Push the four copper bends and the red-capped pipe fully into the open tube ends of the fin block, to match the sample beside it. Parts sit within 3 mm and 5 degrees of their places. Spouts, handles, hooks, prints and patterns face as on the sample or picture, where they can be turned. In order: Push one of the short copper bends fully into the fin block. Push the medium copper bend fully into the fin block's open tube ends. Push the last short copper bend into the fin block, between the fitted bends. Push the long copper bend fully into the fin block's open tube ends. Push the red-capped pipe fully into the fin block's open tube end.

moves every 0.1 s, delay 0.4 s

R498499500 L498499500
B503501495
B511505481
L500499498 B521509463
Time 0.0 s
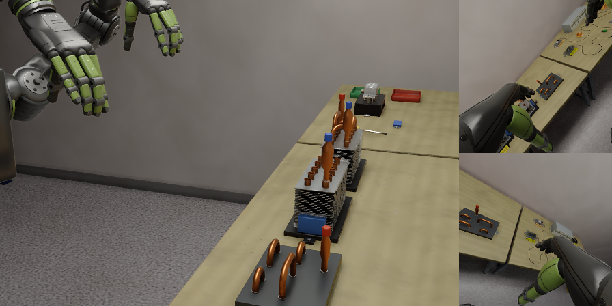C518 R439549472499600500580501440096t515488623i521606624m504606625r487607622l472604602e370521430 L457541555500600500420500560096t515512623i521394624m504394625r487393622l472396602e416535629

B530513448
B535515439
B537515437
B535514441
B529511450
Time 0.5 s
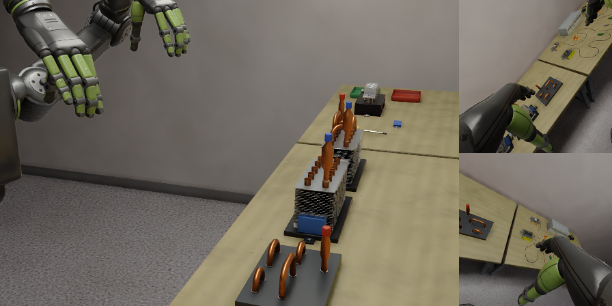C518 R440549462500600500574500433096t515488623i521606624m504606625r487607622l472604602e369521426 L466541543501600500426501567096t515512623i521394624m504394625r487393622l472396602e434535619

B519508465
B509503483
hold
R497498504
hold
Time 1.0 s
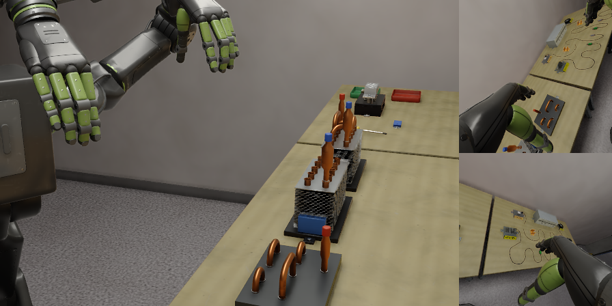C518 R445550437499600501559501419096t515488623i521606624m504606625r487607622l472604602e366521418 L487542511500600501441499581096t515512623i521394624m504394625r487393622l472396602e468534595

hold
hold
hold
hold
hold
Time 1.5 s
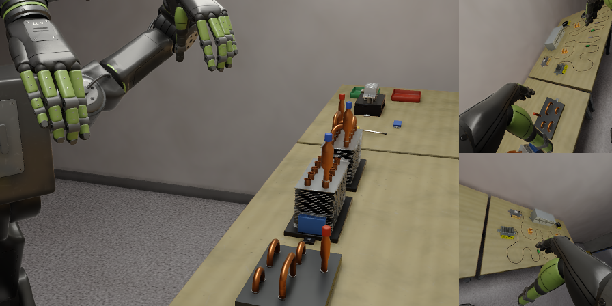C518 R444549438499600500559501419096t515488623i521606624m504606625r487607622l472604602e366521418 L486541512500600500442500581096t515512623i521394624m504394625r487393622l472396602e469535594

hold
hold
R499503500e501504501 L499503500e501505500
R499510500e501511501 L499510499e501512500
R499515500e501516501 L499515500e500517500
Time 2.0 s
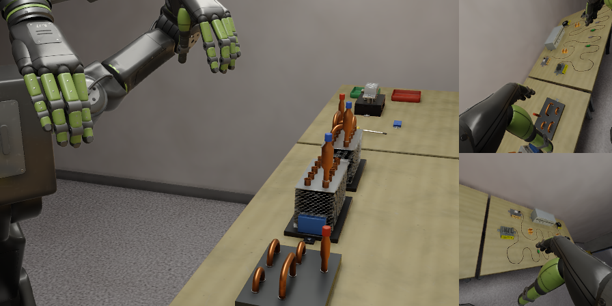C518 R444549437499600500558501419096t515488623i521606624m504606625r487607622l472604602e366521418 L486541511500600500442500581096t515512623i521394624m504394625r487393622l472396602e469535594

R498514500e501515501 L498513500e500515500
R498507500e501509501 L498506500e500509500
L498501500
hold
hold
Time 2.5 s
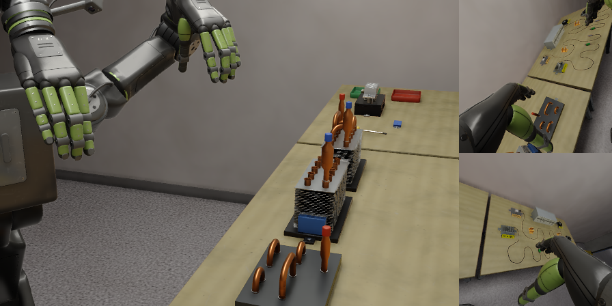C518 R444556437499600500559501419096t515488623i521606624m504606625r487607622l472604602e366526418 L486547511500600500442500581096t515512623i521394624m504394625r487393622l472396602e470540594

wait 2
Li499500500m500510500r500504501
Li497500500m500534493r500524499l501512505
Li495500500m501555471r501558481l505543504
Li495500500m502550457r502560455l507563481
Lm502528461r502539451l505551456
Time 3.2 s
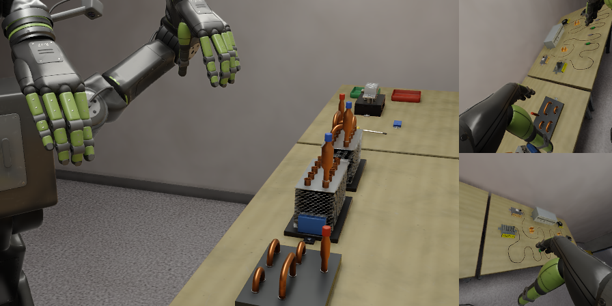C518 R444556437499600500558501419096t515488623i521606624m504606625r487607622l472604602e366527418 L486547511500600500442500581096t515512623i521394624m504396625r487394622l472396602e470541594

Lr502512466l503524457
Lm501503492r501501488
Lm500500494l500499491
Lm500500496r500500498
Lr500500498l500499497
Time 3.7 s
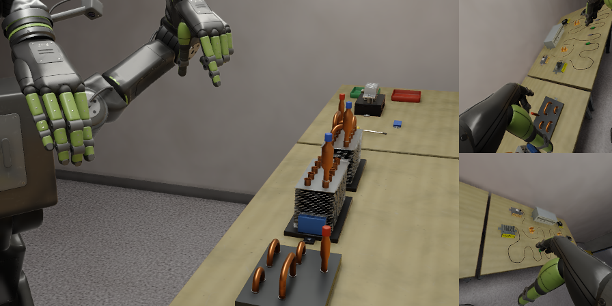C518 R444556437499600500558501419096t515488623i521606624m504606625r487607622l472604602e366527418 L486547511500600500442500581072t515512623i515395624m506456582r489460577l478462576e470541594

Lr500500496
Lr500500498
Lr500500498
hold
hold
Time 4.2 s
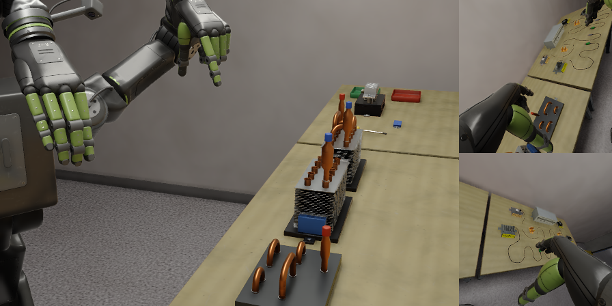C518 R444556437499600500558501419096t515488623i521606624m504606625r487607622l472604602e366527418 L486547511500600500442500581072t515512623i515395624m506457575r490460568l478461560e470541594

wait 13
L504503501t500492502i500514502
L512508501t500488502i500517502
L523515501500498500500t500488501i500515501
L532521500499495499500t500489500i500511500
L537527497499493498500t500491500i500511500
L538530494499491498500t500489500i500511500
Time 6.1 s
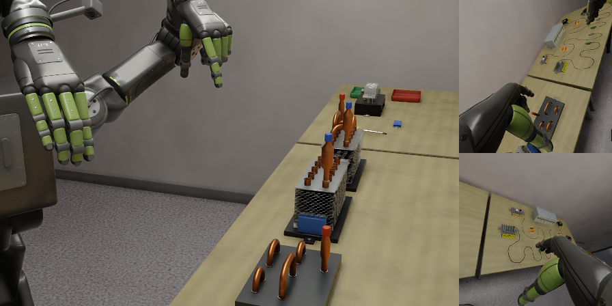C518 R444556437499600500558501419096t515488623i521606624m504606625r487607622l472604602e366527418 L489549511500600500442500581059t515506625i515406626m506457575r490460566l478461559e471543593

L537532492499490498500t500490500i500511500e510519496
L536533491499489497500t500491500i500512500
L534534491499489497500t500491500i500513500
L532536493499488497500t500491500i500506500
L530539497499488497500t500490500i500506500
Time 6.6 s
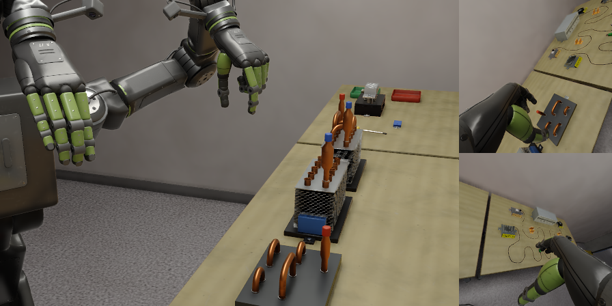C518 R445556437499600500558501419096t515488623i521606624m504606625r487607622l472604602e366527418 L508564509502600498431503573034t515489625i515423626m506457575r490460566l478461559e479556591

L528542501499488497500t500488500
L524543507498488497500t500497499i500506499m500500499
L520544512498488496500t500493498i501509497m500500497r500500498l501500498
L515544517499489496500t500497500i500500499m500499500r500499500l501500500
L512544520499490497500m500500501
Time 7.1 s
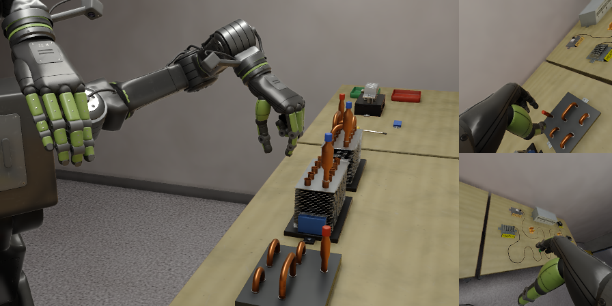C518 R444556437499600500558501419096t515488623i521606624m504606625r487607622l472604602e366527418 L526585505506600497418507557014t515475625i515436626m506457574r490460566l478461559e479558591

L509545521499490498500i499495502r500500501l500500501
L506545521499491498500
L504544517499493498500
L503540513500496499500
L502530507500498499500
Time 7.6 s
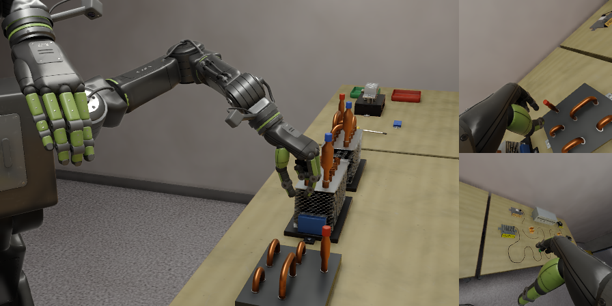C518 R444556437499600500558501419096t515488623i521606624m504606625r487607622l472604602e366527418 L535610514511599496409512540008t515470625i515438625m506456574r490460566l479461559e474554595

L501519503
L499508501
hold
L499498500
hold
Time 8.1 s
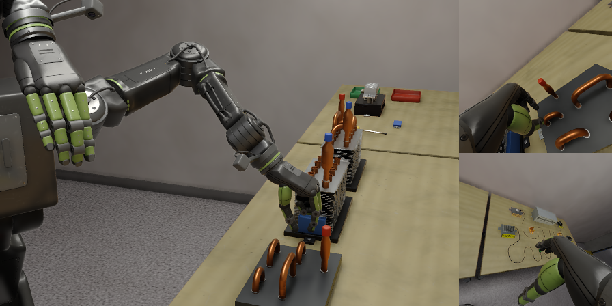C518 R444556437499600500558501419096t515488623i521606624m504606625r487607622l472604602e366527418 L537630519513599495407514533008t515470625i515437626m506457574r490460567l479461559e476556594

L499500500
L496507497
L494515495500501499500
L495516496
L498511498
L499505500
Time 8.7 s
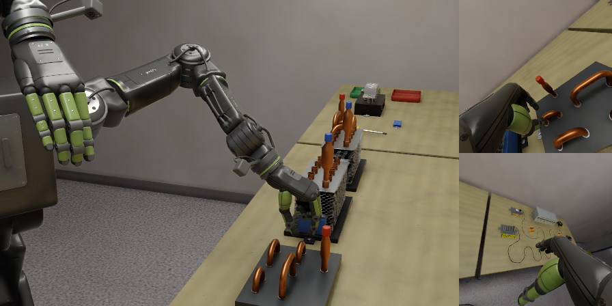C518 R444556437499600500558501419096t515488623i521606624m504606625r487607622l472604602e366527418 L537631519513599495407514533008t515470625i515437626m506457574r490460567l479461559e477556594

hold
hold
Lt500493500i501507500
hold
L499498500t500493500i501507500
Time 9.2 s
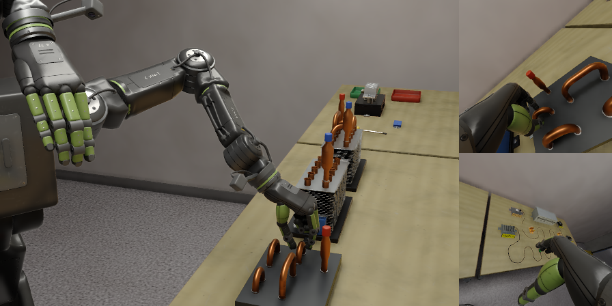C518 R444556437499600500558501419096t515488623i521606624m504606625r487607622l472604602e366527418 L536637518514599495407515534008t515470625i515437626m506457574r490460567l479461559e479559592

Lt500498499
Lt500494498i501508498m500500499r500500499
Lt501490496i502512495m500500497r500500497l500500498
Lt501487496i502513495l501500497
Lm500500497r500500497
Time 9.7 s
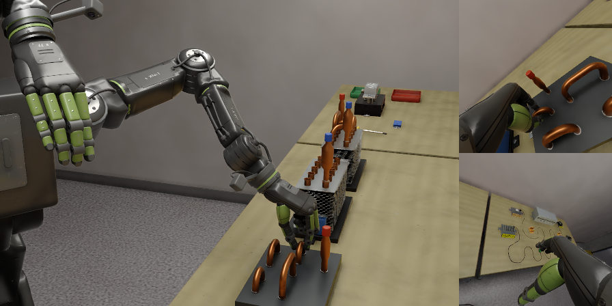C518 R444556437499600500558501419096t515488623i521606624m504606625r487607622l472604602e366527418 L536637518514599495407515534001t515465625i516441627m506457574r490460567l479461559e479559592

Lt501486496m500500497r500500497l501499497
Lt501490497i502509497m500500497r500500497
Lm500500497r500500497l500500498
Lm500500497r500500497l500500498
Lm500500497l500500498
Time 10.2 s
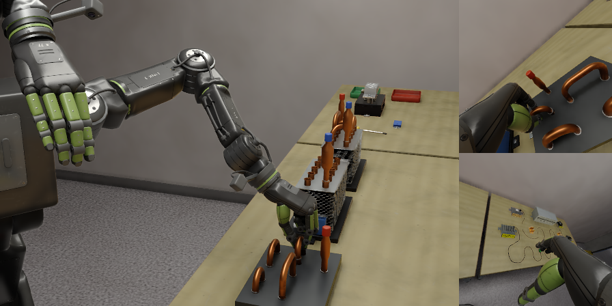C518 R444556437499600500558501419096t515488623i521606624m504606625r487607622l472604602e366527418 L536637518514599495407515534000t516459623i517449624m506456570r490460562l479460556e479559592

L498498500m500500497r500499497l500499498
L498497500t501491497m500500497l500499498
Lm500499498
Lm500499498r499499499l500499499
Li501508497
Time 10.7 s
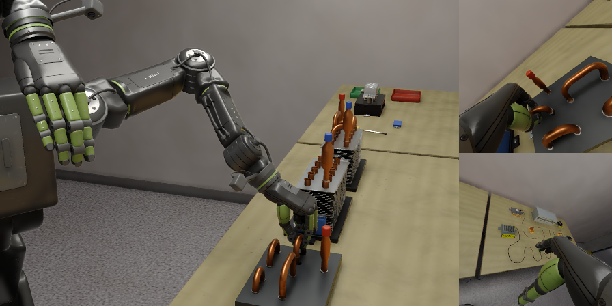C518 R444556437499600500558501419096t515488623i521606624m504606625r487607622l472604602e366527418 L536637518514599495407515534000t516459623i518449624m506456565r491460558l479460552e479559592

Lm500499499r499499499
Lr500499499
Lr500498499
hold
hold
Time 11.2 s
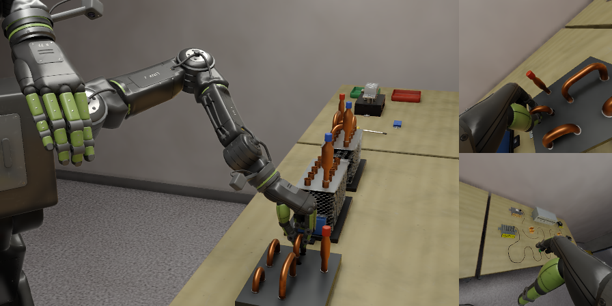C518 R444556437499600500558501419096t515488623i521606624m504606625r487607622l472604602e366527418 L536636518514599495407515534000t516459623i518449625m506455563r490459557l478459551e478559592

hold
Lt500495498i500505498
Lt500499500i500501500
Lt500502500i500498500
Lt500504500i500496500
Lt500507500i499492500m500500502r500501502l500501502
Lt500507500i499492500m500502504r500503503l500501503
Lt500506501i499493501m500502508r500502506
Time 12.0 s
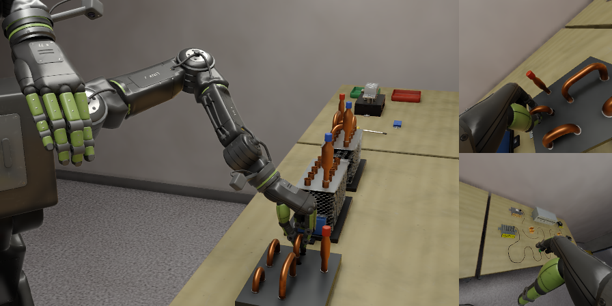C518 R444556437499600500558501419096t515488623i521606624m504606625r487607622l472604602e366527418 L536637518514599495407515534000t515461624i517447625m506455563r490457556l478459551e478559592

Li499496501m500501504r500500504l501501505
Lm500500502r500500503
Lt500501500i499499500m500500502r500500502l500500503
L498496500r500500502l500500502
L498492500r500500502l500500502
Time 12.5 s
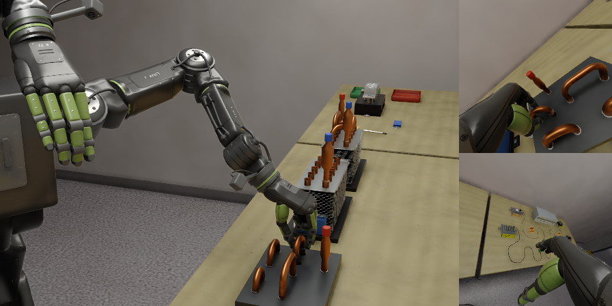C518 R444556437499600500558501419096t515488623i521606624m504606625r487607622l472604602e366527418 L536636518514599495407515534006t515469624i516438626m507457569r490459561l478460555e478559592

L497488501m500500502r500500502
L497484501m500500502r500500502
L497485500m500500502
L498491500m500500502r500501501
Ll500501500
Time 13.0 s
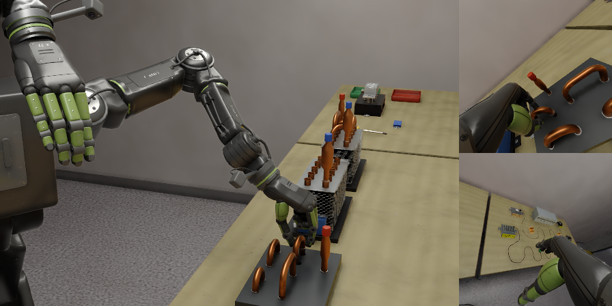C518 R444556437499600500558501419096t515488623i521606624m504606625r487607622l472604602e366527418 L535634518514599495407515534008t515470624i515437626m507457571r490459564l478460559e478557593

hold
hold
L499503500
L500508499499500499500
L500510499
L500508499
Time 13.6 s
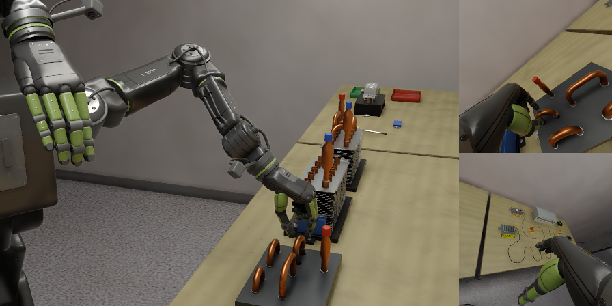C518 R444556437499600500558501419096t515488623i521606624m504606625r487607622l472604602e366527418 L535630518514599495407515534008t515469624i515437626m507457574r490460566l478461559e476556594

L499505500
hold
hold
Lt500495500i501505500
hold
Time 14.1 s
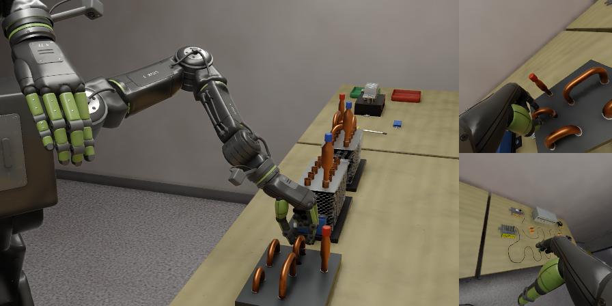C518 R444556437499600500558501419096t515488623i521606624m504606625r487607622l472604602e366527418 L536635517514599494407516534008t515469624i515437626m507457574r490460566l478461559e478558593

Li500506500
Lt500496500i500506500
Lt499496500i500505500
Lt500496500i501506500
Lt500499500
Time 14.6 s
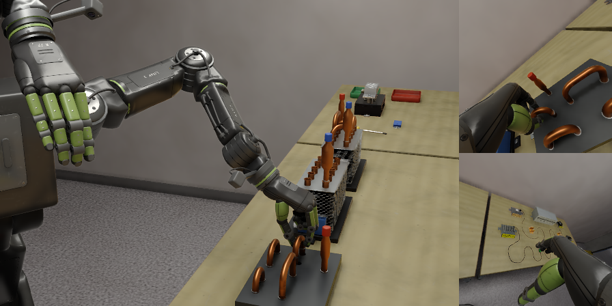C518 R444556437499600500558501419096t515488623i521606624m504606625r487607622l472604602e366527418 L536635517514599494407516534000t515465624i516442626m507457574r490460566l478461559e478558593

Lt501496498i501506497
Lt501491497i502510496m500500497r500500497l501499498
Lt502487495i502511495l501499497
Lt501490496i501507497m500500497r500500497
Li501508497m500500497r500500497l501500498
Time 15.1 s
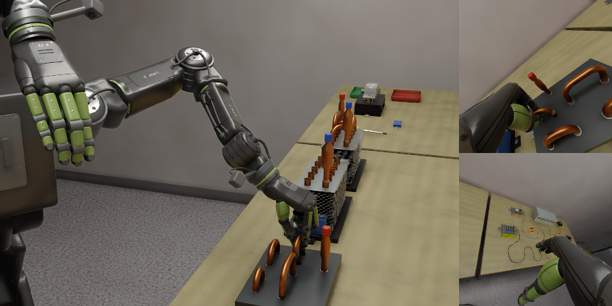C518 R444556437499600500558501419096t515488623i521606624m504606625r487607622l472604602e366527418 L536635517515599494407516534000t515464625i516447626m507457574r490460566l478461559e478558593

Lm500500497r500500497l500500498
Lm500500497l500500498
Lm500500497r500500497l500500498
Lm500500497l500499498
Lt501493498i501506498
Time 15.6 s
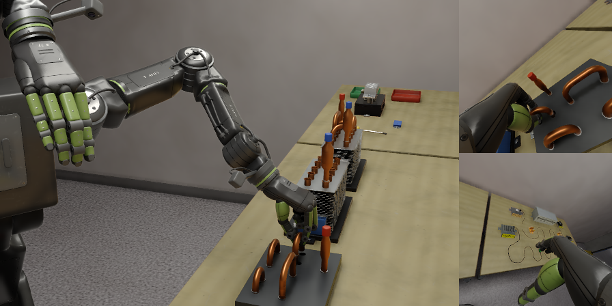C518 R444556437499600500558501419096t515488623i521606624m504606625r487607622l472604602e366527418 L536635517515599494407516534000t515460623i517450624m507457569r490460561l479460555e478558593

Lt500497499i500502499m500500501r500500501l501500500
Lt500501500i500499500l500501501
Lt500503500i500497500
Lt500505500i499495500l500500501
Lt500505500i499491500m500500502r500500502l500500502
Lt500505501i499491501m500501503r500499504
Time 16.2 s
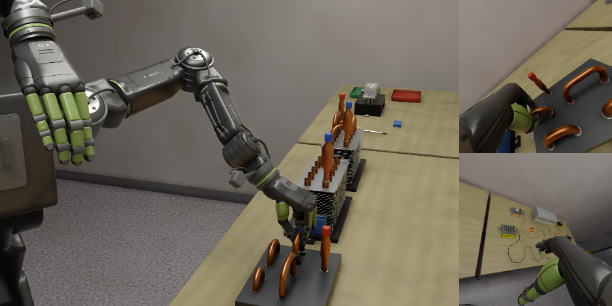C518 R444556437499600500558501419096t515488623i521606624m504606625r487607622l472604602e366527418 L536635517514599494407516534000t515461623i517449625m507457567r490460560l479460554e478558593

Li499493501m500501504
Lt500503501r500499503l500500502
Lm500500502r500500502
L499498500i500499500m499500502r500500502
L498494500m499499502l500500502
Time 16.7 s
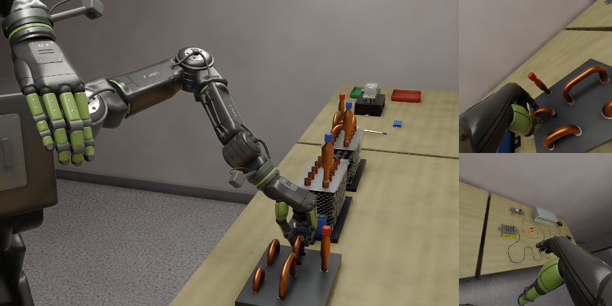C518 R444556437499600500558501419096t515488623i521606624m504606625r487607622l472604602e366527418 L536635517514599494407516534005t515468624i516439625m507458570r490460563l478460556e478558593

L498490500
L497485501m500499501
L497484501l501500501
L498488500
hold
hold
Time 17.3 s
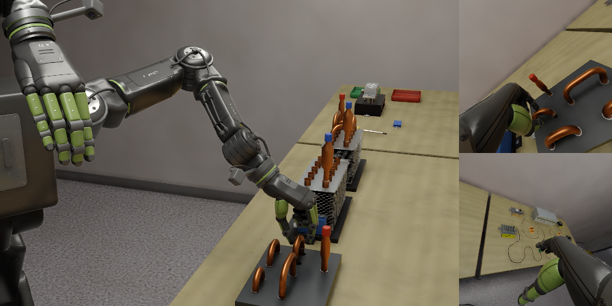C518 R444556437499600500558501419096t515488623i521606624m504606625r487607622l472604602e366527418 L535632518515599494407516534008t515470624i516437625m506457574r490460566l478461559e477557594

hold
L499504500
L499509500500500501500
L499510500
L499509500
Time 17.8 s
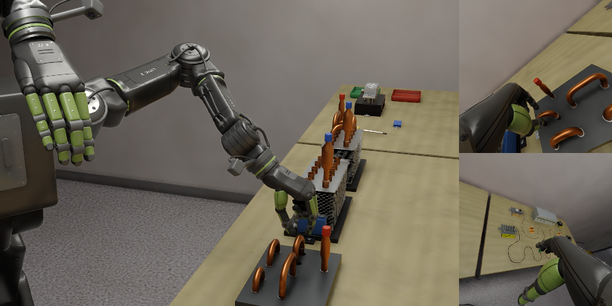C518 R444556437499600500558501419096t515488623i521606624m504606625r487607622l472604602e366527418 L535629518515599494407516534008t515470624i516437625m506457574r490460566l479461559e476556594

L499505500
hold
hold
Lt500495500i500505500
hold
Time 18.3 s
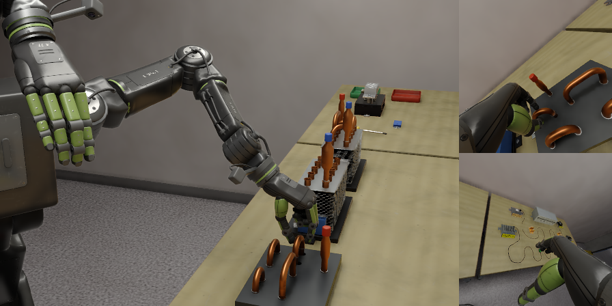C518 R444556437499600500558501419096t515488623i521606624m504606625r487607622l472604602e366527418 L535634517513599494407515534008t515470624i516437625m506457574r490460566l479461559e478557593

Lt500495500i500505500
Lt500495500i501505500
Lt500495500i501505500
Lt500499499i500502499
Lt501495498i501506498m500500499r500500499l500500499
Lt501490496i501509496m500500497r500500497l500500497
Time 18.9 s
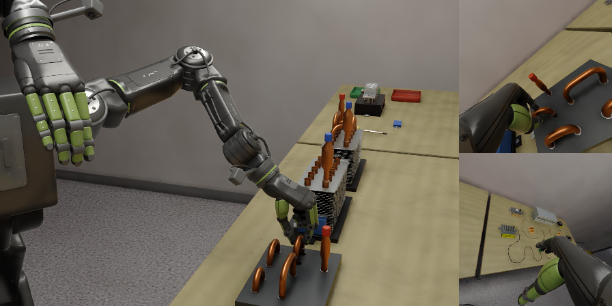C518 R444556437499600500558501419096t515488623i521606624m504606625r487607622l472604602e366527418 L535634517514599494407515534000t515464625i516442626m506457574r490460566l479461559e478557593

Lt501488496i502510496
Lm500500497r500500497
Li501506498m500500497r499500497l501499498
Lt500504501i499495501m500500503r499500503l500500503
Lt500500501i499500500m500500503r500500503l500501502
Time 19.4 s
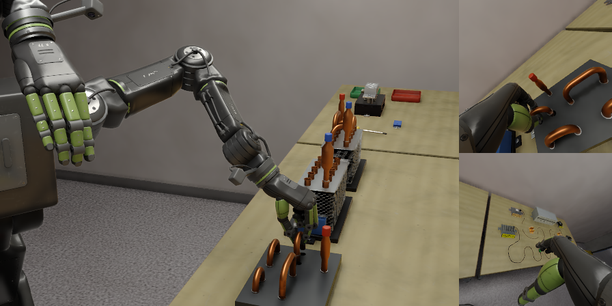C518 R444556437499600500558501419096t515488623i521606624m504606625r487607622l472604602e366527418 L535634518514599494407515534000t516459623i517448624m506456571r491460563l479460557e478557593

Lt500497499i500503499m500500499r500499500l500500499
Lr500500497
Lt501495498i501505498r500500497
Lm500500497r500500497l501499498
Lt499503501i499496501m500500505r500500504l500501504
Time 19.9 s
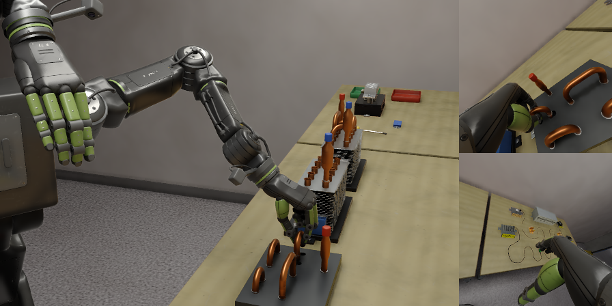C518 R444556437499600500558501419096t515488623i521606624m504606625r487607622l472604602e366527418 L535634518514599494407515534000t515460624i517446624m506456572r490460564l479461558e478557593

Lt500502501i500497501m500500505
Lt499503501i499497501l500501504
Lt500503500i500498500m500499500r500500501l501500500
Lt500504500i499496500m500500499r500500499l500500499
Lt500506500i499494500
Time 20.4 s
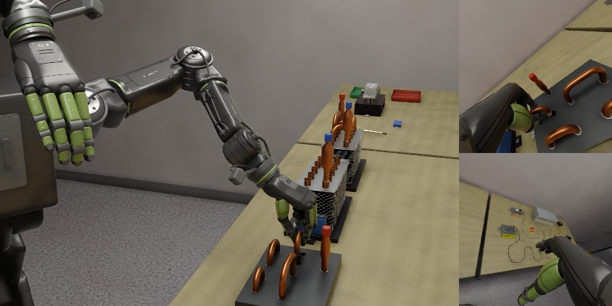C518 R444556437499600500558501419096t515488623i521606624m504606625r487607622l472604602e366527418 L535634518514599494407515534000t515461624i516445625m506457573r490460565l479461559e478557593

hold
hold
hold
Lt500501500m500500501r500500501l501500501
Li500499500
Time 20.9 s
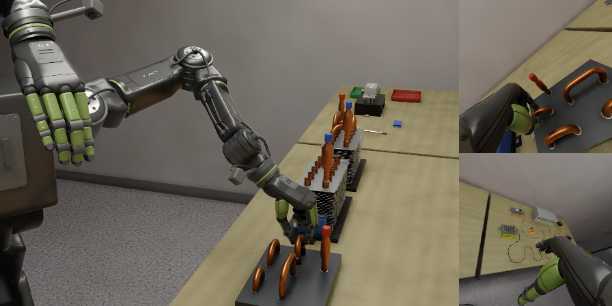C518 R444556437499600500558501419096t515488623i521606624m504606625r487607622l472604602e366527418 L535634517514599494407515534005t515467624i516439625m506456573r490460565l478461558e478557593

L499498500
L498495500i500499501
L498490500
L497485500
L497483500
L498488501
